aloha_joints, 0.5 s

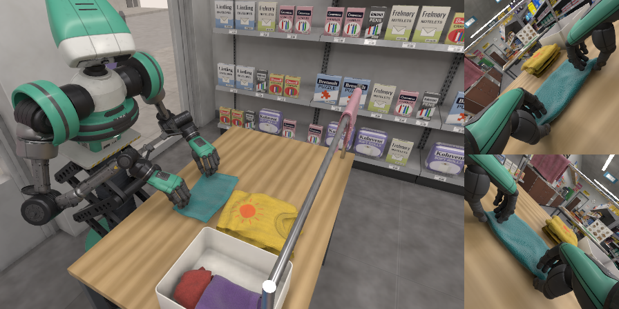R joints 9 23 -25 138 5 -77 19, 442 -88 25, 19 5 -98, 93 30 19, 18, tips 15 31 125, 21 64 125, 4 63 125, -12 62 121, -28 65 110. L joints 10 22 -25 138 6 -79 19, 438 84 30, 17 -6 -98, -94 30 -18, 18, tips 15 -30 125, 21 -63 126, 4 -63 126, -12 -64 122, -28 -65 110. Torso joints 172. Base. Camera 931 -619 666, -39 74 -55, 89 46 -2
[0.169, 0.391, -0.439, 2.412, 0.100, -1.374, 0.339, 0.19, 0.015, -0.030, 0.125, 0.021, -0.063, 0.126, 0.004, -0.063, 0.126, -0.012, -0.064, 0.122, -0.028, -0.065, 0.110, 0.154, 0.400, -0.432, 2.400, 0.090, -1.336, 0.335, 0.19, 0.015, 0.031, 0.125, 0.021, 0.064, 0.125, 0.004, 0.063, 0.125, -0.012, 0.062, 0.121, -0.028, 0.065, 0.110, 0.172, 0.000, 0.000, 0.000]

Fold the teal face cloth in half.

[0.238, 0.371, -0.429, 2.404, 0.164, -1.502, 0.320, 0.34, 0.015, -0.023, 0.125, 0.021, -0.071, 0.126, 0.004, -0.071, 0.125, -0.013, -0.072, 0.122, -0.028, -0.073, 0.110, 0.237, 0.375, -0.426, 2.386, 0.164, -1.479, 0.311, 0.34, 0.015, 0.023, 0.124, 0.021, 0.070, 0.125, 0.004, 0.071, 0.125, -0.012, 0.071, 0.121, -0.028, 0.073, 0.110, 0.172, 0.000, 0.000, 0.000]
